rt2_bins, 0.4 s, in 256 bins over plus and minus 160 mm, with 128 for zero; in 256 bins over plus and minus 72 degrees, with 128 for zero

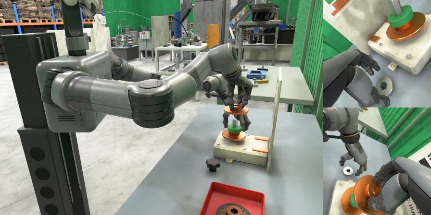R 624 25 202, 1 1 -100, 76 65 1, 33, tips 16 20 123, 26 70 125, 6 69 125, -14 43 57. L 657 168 42, -2 -1 -100, -76 65 1, 62, tips 17 -7 124, 27 -86 125, 6 -86 125, -13 -41 67. Base. Camera 416 -822 501, -8 94 -34, 100 7 -4

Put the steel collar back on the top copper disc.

0 128 132 123 128 128 128 207 128 128 128 128 128 128 128 128 128 128 128 128 128 128 128 128 128 128 90 128 128 128 128 128 128 128 128 128 128 128 128 128 128 128
